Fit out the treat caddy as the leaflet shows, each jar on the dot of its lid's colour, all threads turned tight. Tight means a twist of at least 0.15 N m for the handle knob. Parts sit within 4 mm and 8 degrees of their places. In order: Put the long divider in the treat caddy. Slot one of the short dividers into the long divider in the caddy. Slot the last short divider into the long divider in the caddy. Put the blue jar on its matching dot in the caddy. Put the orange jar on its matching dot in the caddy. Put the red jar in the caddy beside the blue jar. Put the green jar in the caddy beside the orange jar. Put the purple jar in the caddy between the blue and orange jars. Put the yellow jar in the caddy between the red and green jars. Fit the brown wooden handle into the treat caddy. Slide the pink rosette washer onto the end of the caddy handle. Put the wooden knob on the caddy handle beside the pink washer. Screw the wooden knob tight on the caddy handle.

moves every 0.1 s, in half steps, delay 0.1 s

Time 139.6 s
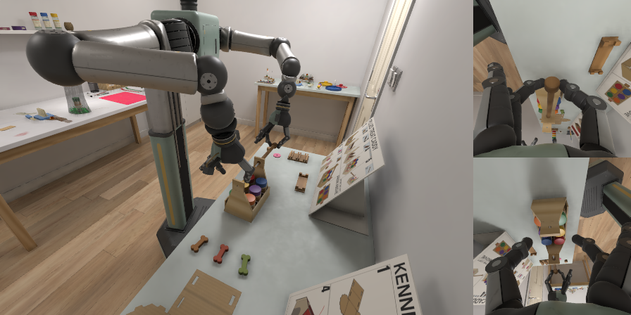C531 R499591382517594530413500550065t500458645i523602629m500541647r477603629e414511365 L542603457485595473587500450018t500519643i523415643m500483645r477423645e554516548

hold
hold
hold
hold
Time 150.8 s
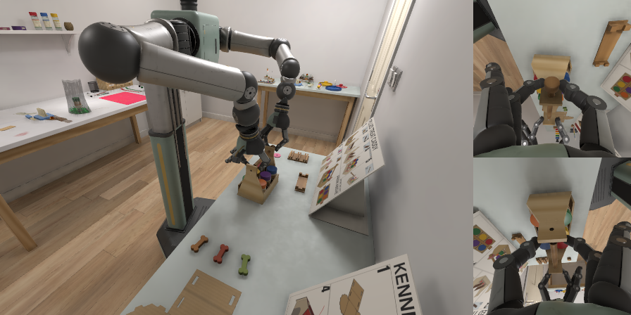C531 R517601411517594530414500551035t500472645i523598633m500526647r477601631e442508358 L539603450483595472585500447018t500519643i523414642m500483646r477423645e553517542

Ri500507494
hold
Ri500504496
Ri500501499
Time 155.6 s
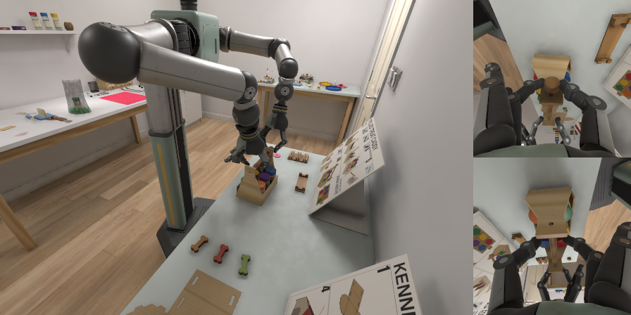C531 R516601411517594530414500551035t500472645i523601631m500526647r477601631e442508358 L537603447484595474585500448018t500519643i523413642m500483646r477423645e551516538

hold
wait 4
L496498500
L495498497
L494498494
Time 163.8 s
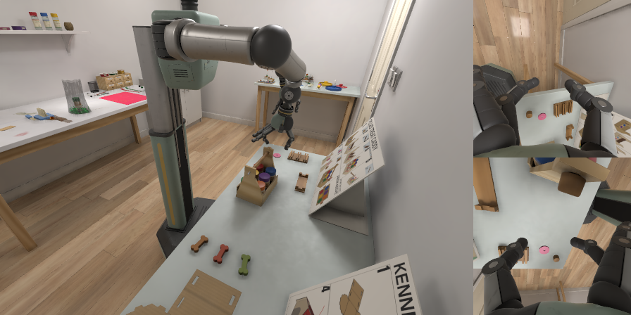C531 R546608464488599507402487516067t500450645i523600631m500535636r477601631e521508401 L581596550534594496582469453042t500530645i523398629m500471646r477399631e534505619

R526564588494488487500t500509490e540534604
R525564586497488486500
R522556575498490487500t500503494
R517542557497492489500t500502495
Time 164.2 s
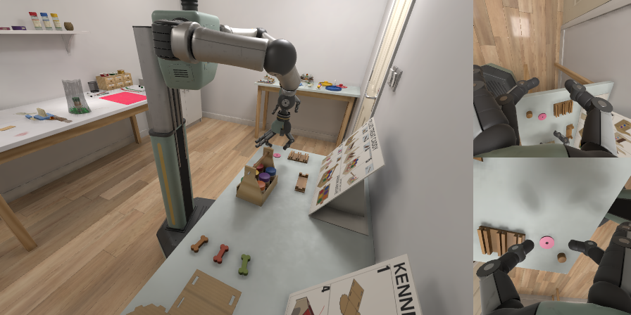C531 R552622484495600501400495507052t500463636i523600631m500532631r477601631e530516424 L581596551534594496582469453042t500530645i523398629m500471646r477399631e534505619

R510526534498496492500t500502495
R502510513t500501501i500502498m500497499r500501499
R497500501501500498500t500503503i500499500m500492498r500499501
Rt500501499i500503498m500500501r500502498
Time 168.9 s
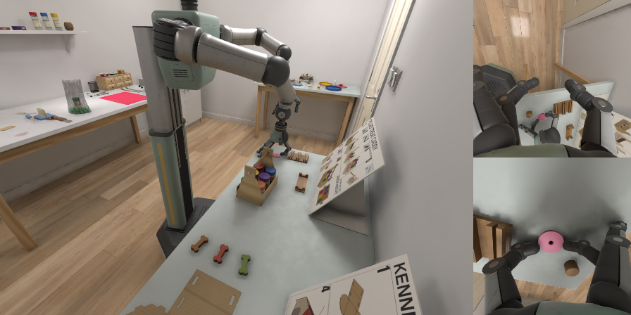C531 R555638494498600500400498503034t500472629i523592638m500523631r477593637e530527438 L581596551534594496582469453042t500530645i523398629m500471646r477399631e534505619

R501484498500500496500
R498478496504504498500
R500460484514524497500
R504444470526544495500
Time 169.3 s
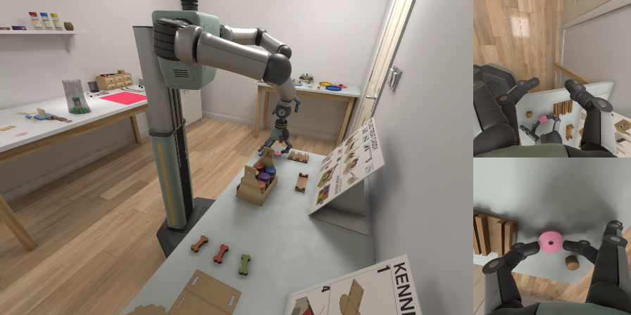C531 R556634494500600502400500507034t500472629i523590640m500523631r477592638e530525435 L581596551534594496582469453042t500530645i523398629m500471646r477399631e534505619

R509444459535560496500
R510454457540570499500
R510462457543572503500
R510464457544572506500
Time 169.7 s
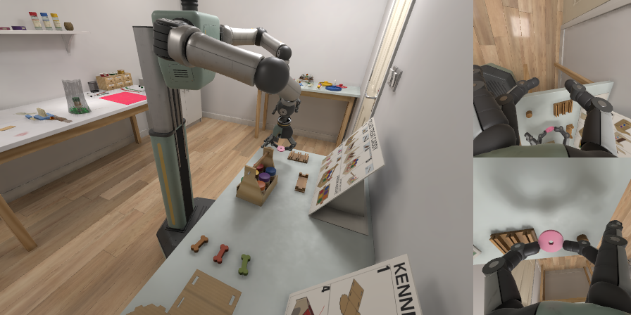C531 R558623485509596527415494552034t500472629i523590640m500523631r477592638e523525409 L581596550534594496582469453042t500530645i523398629m500471646r477399631e534505619

R508464456545570511500e420522402
R509466454547570515500e416518411
R510466452546568517500
R509468451547564519500
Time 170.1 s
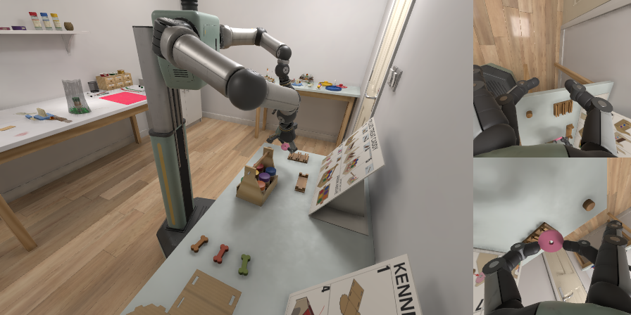C531 R561616476522584549454464581034t500472629i523590640m500523631r477592638e505530386 L581596551534594496582469453042t500530645i523398629m500471646r477399631e533505619

R507468446551562524500
R503468441553560525500
R500470432556556527500
R494476421560550528500
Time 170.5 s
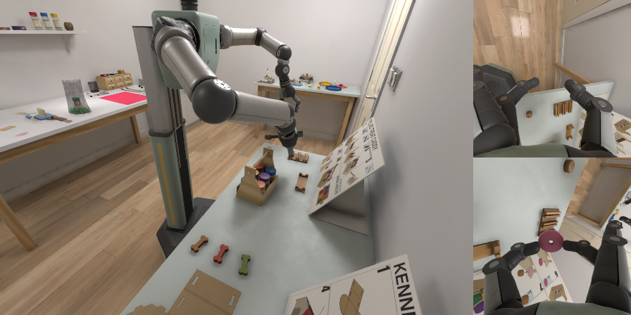C531 R563608464535567565502430571034t500472629i523590640m500523631r477592638e485534373 L581596550534594496582469453042t500530645i523398629m500471646r477399631e533505619

R484482408566544526500
R474486397569540526500
R466490390565532521500e420498481
R458492388561522516500e436500489
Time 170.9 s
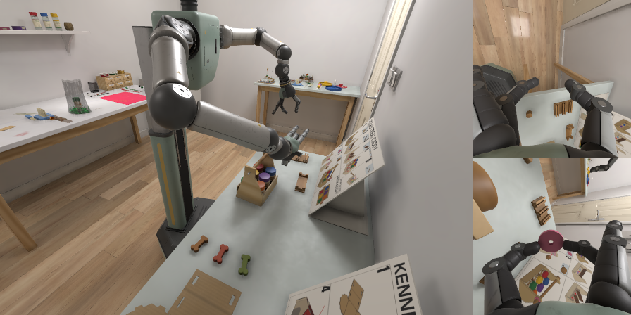C531 R560603443548540578536410524034t500472629i523590640m500523631r477592638e464535365 L581596550534594496582469453042t500530645i523398629m500471646r477399631e533505619

R452494391554512512500e454504495
R448496393545504511500
R444496396538498511500
R439494397530494512500
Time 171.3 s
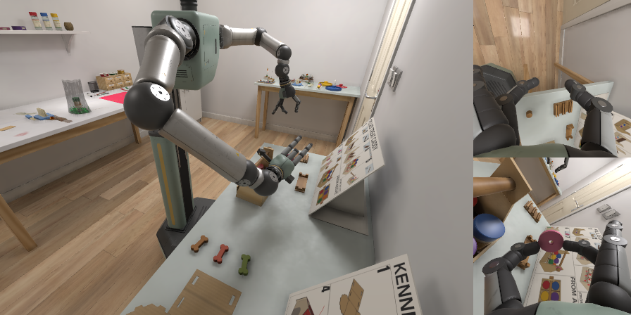C531 R550601418551514585546412487034t500472629i523590640m500523631r477592638e452534363 L581596550534594496582469453042t500530645i523398629m500471646r477399631e534505619

R433496403527492514500
R428498411523492516500
R416502427521494522500
R403506443523498528500
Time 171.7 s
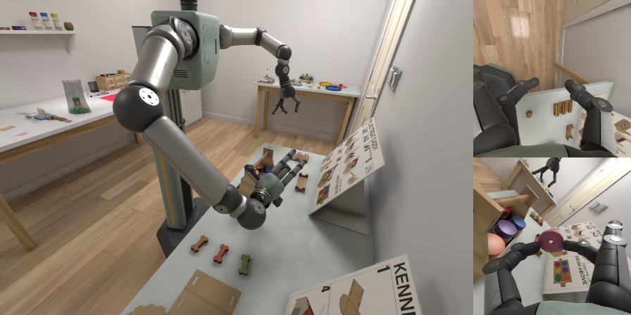C531 R534600397546504589557422474034t500472629i523590640m500523631r477592638e446536364 L581596550534594496582469453042t500530645i523398629m500471646r477399631e534505619

R398514471522504530500
R395518492521508531500e441504508
R411518511518508528500e453504508
R435514519514508520500e463502508
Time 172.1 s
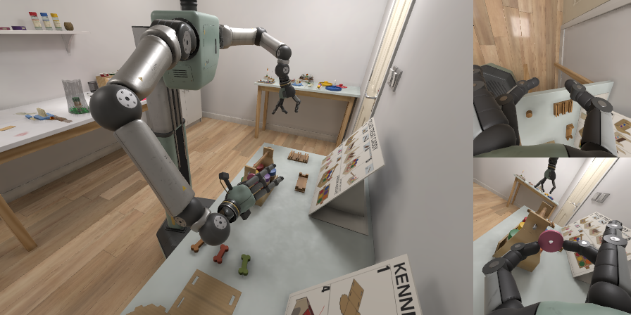C531 R511604392549501587573444460034t500472629i523590640m500523631r477592638e431535365 L581596550534594496582469453042t500530645i523398629m500471646r477399631e534505619

R463510515509506512500
R486504508
hold
R499498502
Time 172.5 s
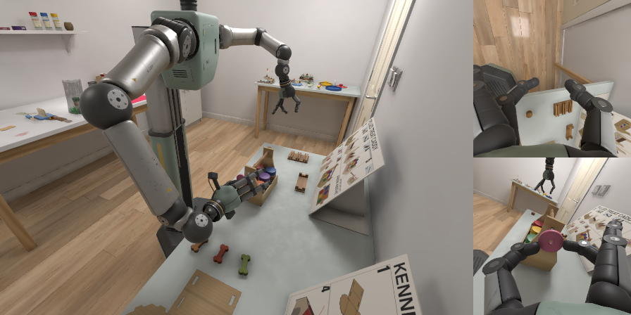C531 R506606393551501586575450456034t500472629i523590640m500523631r477592638e428535365 L581596550534594496582469453042t500530645i523398629m500471646r477399631e534505619

hold
hold
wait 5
R500498504
hold
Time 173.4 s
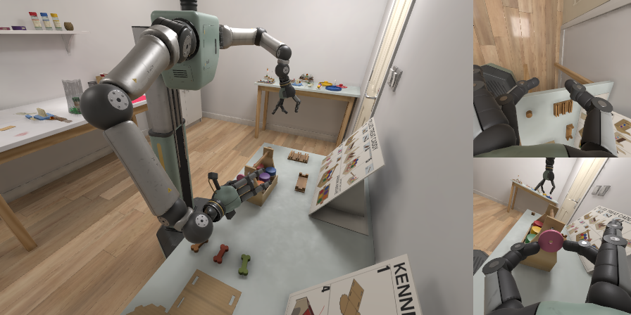C531 R506606393551500586575450456034t500472629i523590640m500523631r477592638e428535365 L581596550534594497582469453042t500530645i523398629m500471646r477399631e534505619

R498498503
hold
hold
L489498477498502503500t500501500m500499500
L479498450495504509500
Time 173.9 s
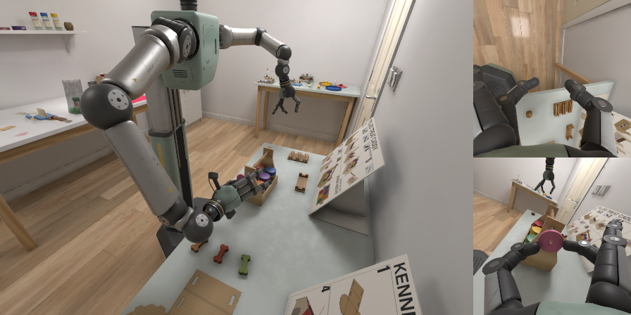C531 R506606394551500586575450456034t500472629i523590640m500523631r477592638e428535365 L581596550533594496582469453042t500531645i523398629m500471646r477399631e534505619

L471498421494504513500
L462498404493506515500
L458496397492506516500e548498426
L456496396492506516500e546494418
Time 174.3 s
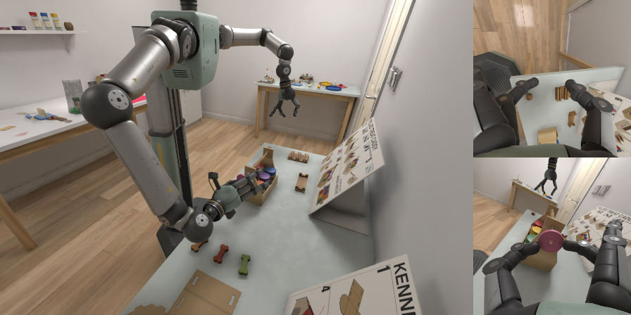C531 R506606394551500586575450456034t500472629i523590640m500523631r477592638e428535365 L574596531524597491583475451043t500531645i523398629m500470646r477399631e541505608

L455496397495504516500
L457496398495504516500
L457496398493504515500
L455496397493504515500
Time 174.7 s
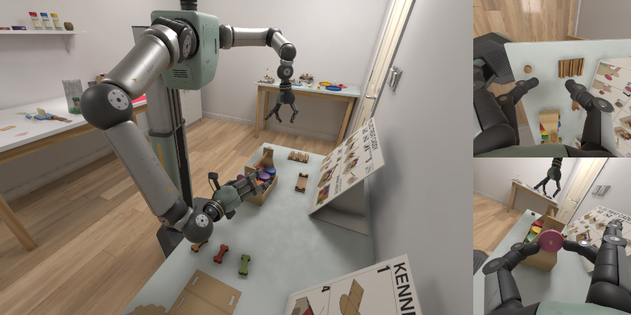C531 R506606394551500586575450456034t500472629i523590640m500523631r477592638e428535365 L564595508511598487584483449043t500531645i523398629m500470646r477399631e550505590

L454496399494502513500
L454494399494502513500
L455494397494502513500
L456496400497500512500e503506408
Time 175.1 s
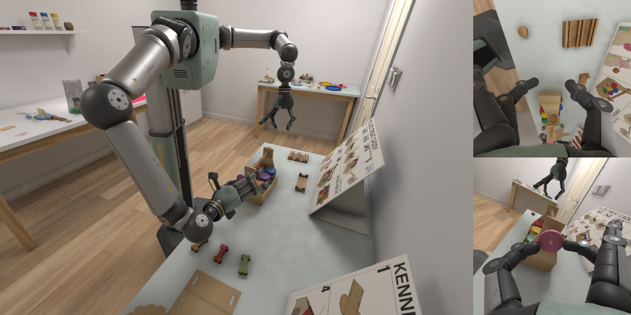C531 R506606394551500586575450456034t500472629i523590640m500523631r477592638e428535365 L553594482499598482585491448043t500531645i523398629m500470646r477399631e555508566

L454496399495500511500e500502404
L453494401494500510500e495484408
L451492400494500510500e489484407
L454494404495498509500
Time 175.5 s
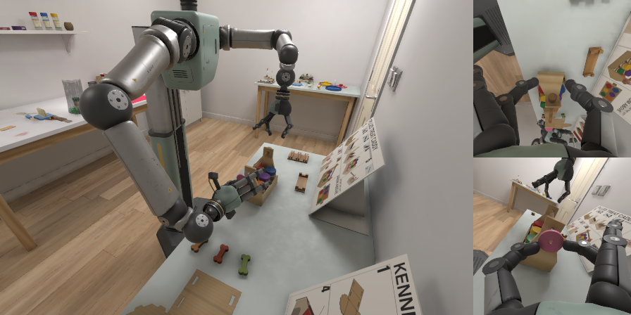C531 R506605394551500586575450456034t500472629i523590640m500523631r477592638e428535365 L544593462492598480585496448043t500531645i523398629m500470646r477399631e555507550

L461498422496498507500
L474496447497500505500
L486496477
L495496497
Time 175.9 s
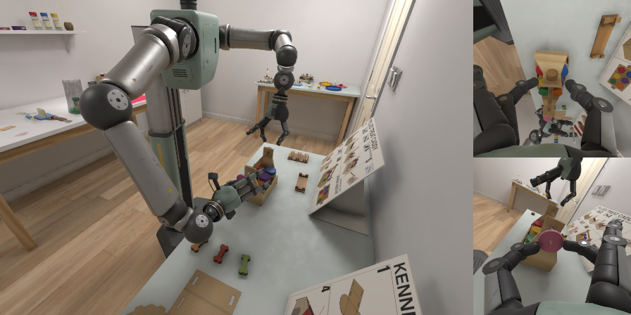C531 R506606393551500586575450456034t500472629i523590640m500523631r477592638e428535365 L536593446487597478586500448043t500531645i523398629m500470646r477399631e551507535

hold
hold
hold
hold
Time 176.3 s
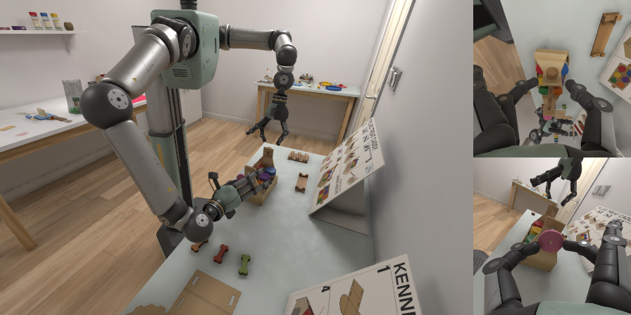C531 R506606394551500586575450456034t500472629i523590640m500523631r477592638e428535365 L536593446487597478586500448043t500531645i523398629m500470646r477399631e551507534

hold
hold
L496514500t500498500m500501500r500498498
L495530497500498500500t500495500m500505500
L494536494t500491500m500508500
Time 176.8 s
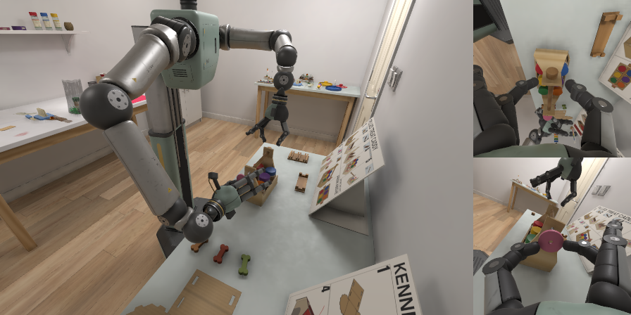C531 R506606394551500586575450456034t500472629i523590640m500523631r477592638e428535365 L536594446487597478586500448043t500531645i523398629m500470646r477399631e551508534

L494534494t500489500m500510500r500498498
L493526496t500489500m500511500
L496518500t500493498i500502502m500511497r500499499
L497508501t500499500i500499500m500499500r500498498
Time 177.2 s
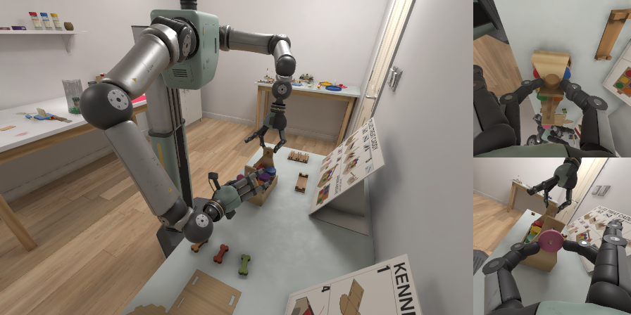C531 R506606394551500586575450456034t500472629i523590640m500523631r477592638e428535365 L535602444487597478586500449022t500520645i523398629m500481646r477400631e550513531

Lt500488495i500502502m500517493r500499499
Lt500477490i500506505m500533484r500502501
L498500503t500469483i500508506m500543473r500505504
Lt500470484i500506505r500506504
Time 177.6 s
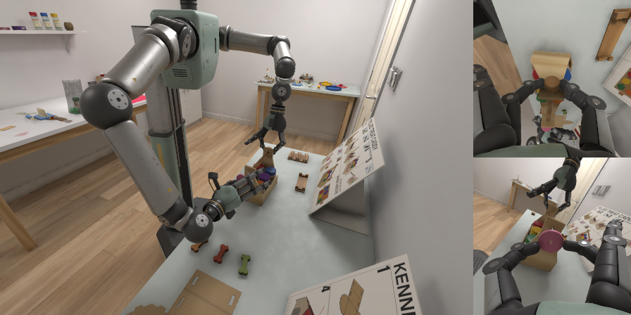C531 R506606394551500586575450456034t500472629i523590640m500523631r477592638e428535365 L535603444487597478586500449019t500519644i523401633m500482645r477402633e549513531

L498498503500502500500i500504503m500542474r500504503
Lt500471485i500502501r500502502
Li500502501
Li500502501r500501500
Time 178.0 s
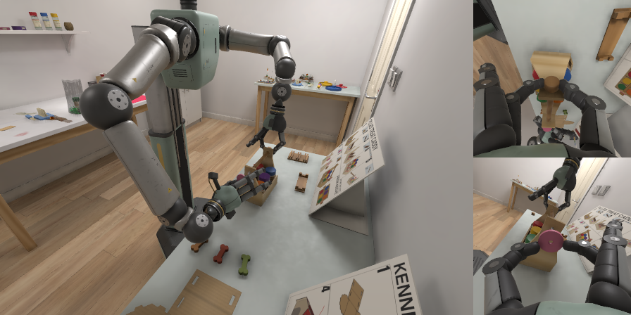C531 R506606394551500586575450456034t500472629i523590640m500523631r477592638e428535365 L535603444487597478586500448018t500518644i523410639m500482645r477411640e549513531

Li500505503
Li500505503r500503502
Li500505503r500505503
R500496504
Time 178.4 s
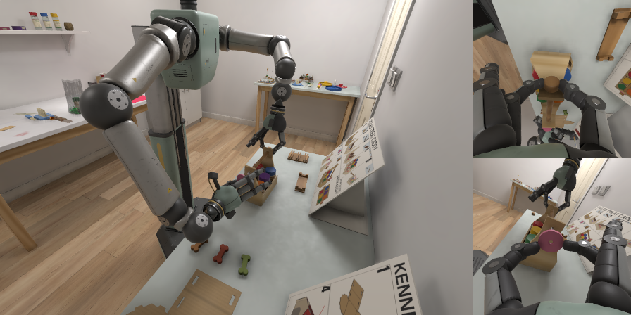C531 R506606394551500586575450456034t500472629i523590640m500523631r477592638e428535365 L535603444487597478586500448018t500518644i523415642m500482645r477412641e549513531

R505496510
R508498517
R511498521
R514498520501498498500
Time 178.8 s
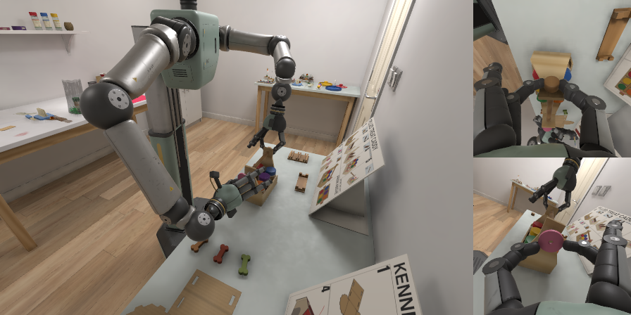C531 R507606395551500586575450456034t500472629i523590640m500523631r477592638e429534365 L535603444487597478586500448018t500518644i523416643m500482645r477416643e549513531

R510498518 Li500501500r500502501
R507498516
R503496511 Li500502501
R500496507 Li500503501
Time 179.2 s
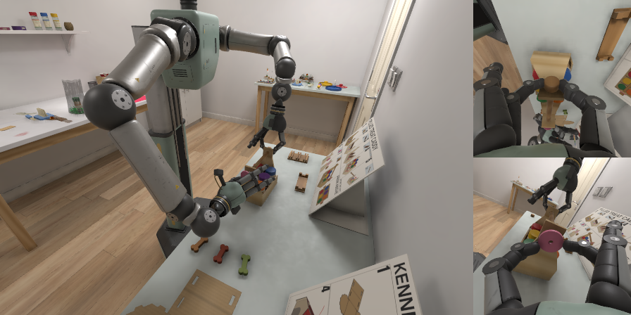C531 R510606399550499586575450456034t500472629i523590640m500523631r477592638e430535365 L535603444487597478586500448018t500518644i523418643m500482645r477418644e549513531

R500498504
hold
Li500502501r500501500
hold
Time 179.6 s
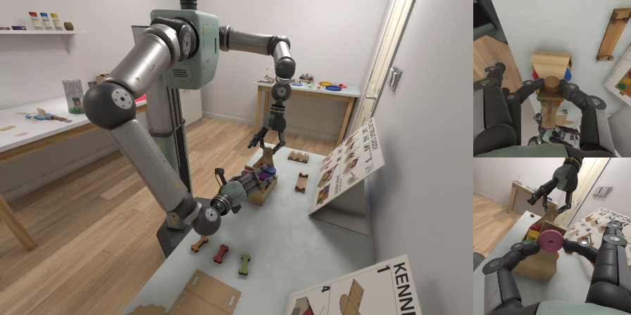C531 R510605400550499586575450456034t500472629i523590640m500523631r477592638e431535365 L535603444487597478586500448018t500518644i523421645m500482645r477419644e549513531

hold
Lr500503501
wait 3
R500498504497502501500
hold
R500498504
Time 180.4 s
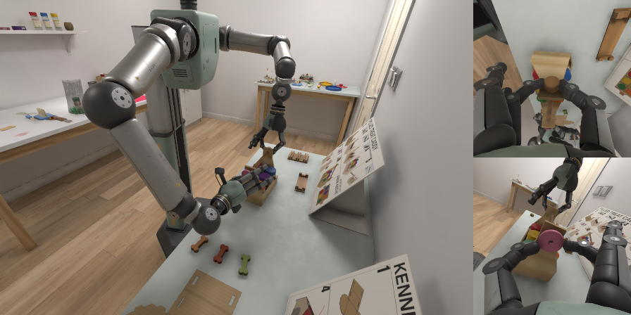C531 R510605400551500586574450456034t500472629i523590640m500523631r477592638e431534365 L535603444487597478586500448018t500518644i523422645m500482645r477422645e549513531

R500500507
R504498509
R503498511
R504498512
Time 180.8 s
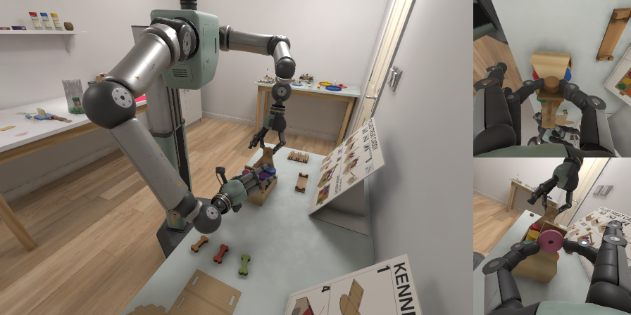C531 R511606401551500586574450456034t500472629i523590640m500523631r477592638e431534364 L535603444487597478586500448018t500518644i523422645m500482645r477422645e549513531

R504498512
R504496512
R504498512
R502498508
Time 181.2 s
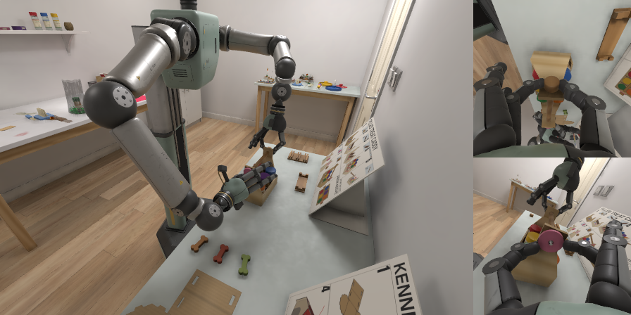C531 R512606403551500586574450456034t500472629i523590640m500523631r477592638e431534364 L535603444487597478586500448018t500518644i523422645m500482645r477422645e549513531

hold
hold
R498498503t500503499i500501499m500497499 L499498502497498501500t500480491m500530485
Rt500501500i500501500m500499500 Lt500495499m500508498
Rt500499500i500501500m500501500 L498500503500500500500t500501500m500500501
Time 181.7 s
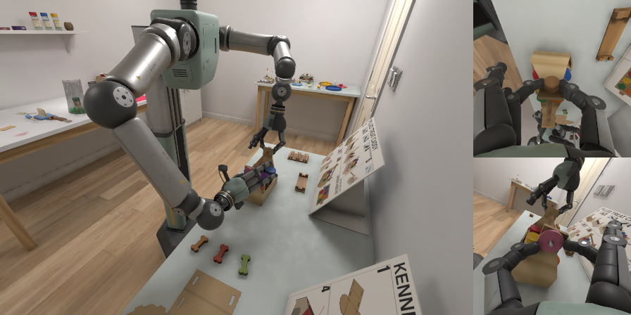C531 R513606404551500586574450456034t500472629i523589640m500524631r477592638e432533364 L535603444487596477586500449019t500518644i523422645m500482646r477422645e550514532

Lm500500499
Rt500498500m500502500 Lt500501499m500500499
Rt500498500 Lm500500499
R499498502t500496500i500506495m500505500r500505496 Lt500503500m500497500
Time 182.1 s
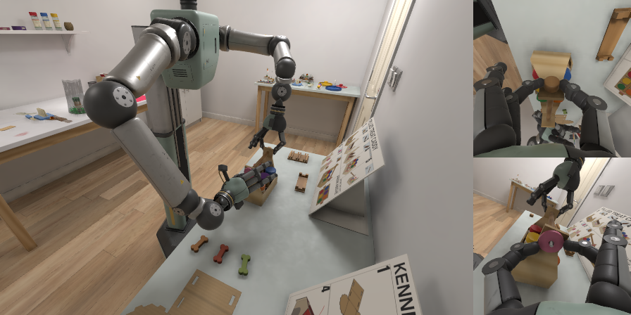C531 R513606404551500586574450456035t500471629i523589640m500524631r477592638e432533364 L535603444487597478586500449023t500521644i523422645m500480646r477422645e550514531

R497498498t500495500i500506496m500506500 Lt500509500i500490495m500492500r500490495
R494496494t500496500i500511492r500508493 L498496503t500511501i500486492m500491501r500484491
R492498490t500498500m500503500 L498492503t500507501i500486492m500494501r500484490
R481498474i500506495r500507494 L500486504i500487491r500487491
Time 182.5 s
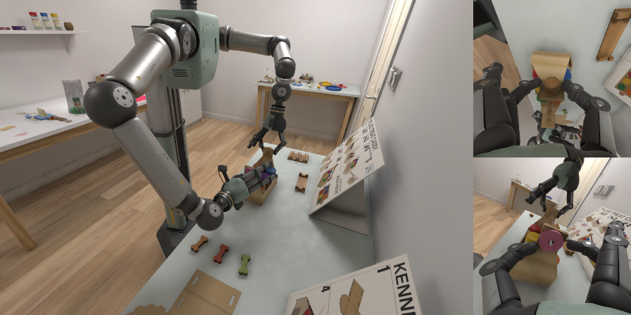C531 R512606403551500586574450456045t500467629i523593637m500530631r477594636e431533364 L535603444487597478586500449035t500527644i523415642m500474646r477414641e550514531

R473498460i500504497 L501480505i500488491r500490492
R480498471i500504497r500506495 L504464509
Ri500507494r500505495 L507452519r500496497
Ri500504496 L521450550502500497500i500497498
